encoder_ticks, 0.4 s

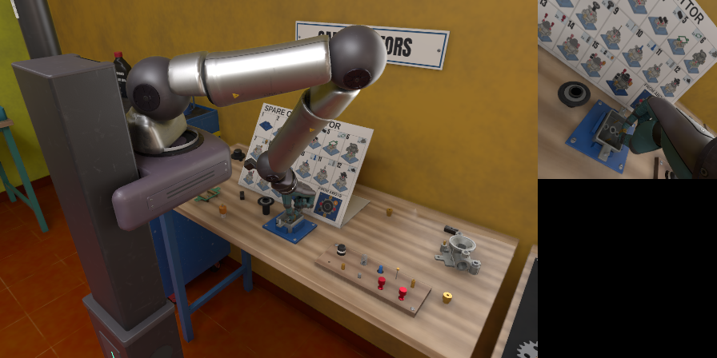R joints 59 80 30 126 -2 -46 -57, 389 -69 54, 0 0 -100, 100 0 0, 0, tips 15 36 124, 16 56 125, 7 44 67, -10 41 60, -22 40 54. Torso joints 913. Base. Camera -316 -592 657, 66 58 -48, 65 -76 -2
2722,2961,2391,3484,2022,1529,1394,0,15,36,124,16,56,125,7,44,67,-10,41,60,-22,40,54,913,0,0,2048

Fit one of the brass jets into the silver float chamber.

2732,2977,2382,3466,1989,1550,1395,0,16,41,122,17,51,123,6,44,67,-10,41,60,-21,40,54,913,0,0,2048
